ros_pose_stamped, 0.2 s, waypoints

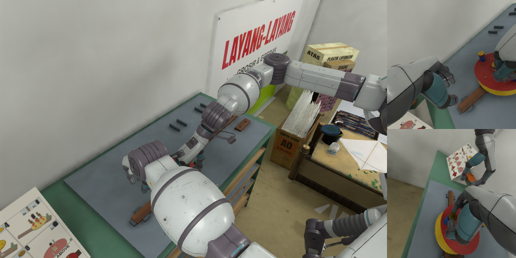R 719 220 953, 0 0 -100, 56 83 0, 10, tips 24 36 133, 27 78 135, 8 55 88. L 833 373 1002, -1 0 -100, -89 45 1, 34, tips 21 -31 153, 34 -85 154, 9 -86 154. Base. Camera 499 808 1677, 27 -73 -63, -92 -39 7
right_pose: {position: {x: 0.7192, y: 0.2204, z: 0.9530}, orientation: {x: -0.294, y: -0.956, z: 0.000, w: 0.001}}
right_gripper: {position: 0.0103}
right_thumb: {thumb_x: 0.0238, thumb_y: 0.0357, thumb_z: 0.1330}
right_index: {index_x: 0.0268, index_y: 0.0779, index_z: 0.1346}
right_middle: {middle_x: 0.0085, middle_y: 0.0550, middle_z: 0.0880}
left_pose: {position: {x: 0.8328, y: 0.3733, z: 1.0018}, orientation: {x: 0.524, y: -0.851, z: -0.005, w: 0.006}}
left_gripper: {position: 0.0339}
left_thumb: {thumb_x: 0.0209, thumb_y: -0.0310, thumb_z: 0.1532}
left_index: {index_x: 0.0339, index_y: -0.0851, index_z: 0.1542}
left_middle: {middle_x: 0.0091, middle_y: -0.0856, middle_z: 0.1544}
base: {forward: 0.0000, left: 0.0000, turn_left: 0.000}

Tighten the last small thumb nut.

right_pose: {position: {x: 0.7191, y: 0.2208, z: 0.9530}, orientation: {x: -0.295, y: -0.956, z: 0.001, w: 0.000}}
right_gripper: {position: 0.0125}
right_thumb: {thumb_x: 0.0188, thumb_y: 0.0348, thumb_z: 0.1325}
right_index: {index_x: 0.0334, index_y: 0.0794, index_z: 0.1346}
right_middle: {middle_x: 0.0085, middle_y: 0.0550, middle_z: 0.0877}
left_pose: {position: {x: 0.8328, y: 0.3735, z: 1.0018}, orientation: {x: 0.524, y: -0.851, z: -0.005, w: 0.006}}
left_gripper: {position: 0.0338}
left_thumb: {thumb_x: 0.0210, thumb_y: -0.0311, thumb_z: 0.1532}
left_middle: {middle_x: 0.0090, middle_y: -0.0861, middle_z: 0.1543}
base: {forward: 0.0002, left: 0.0000, turn_left: 0.000}
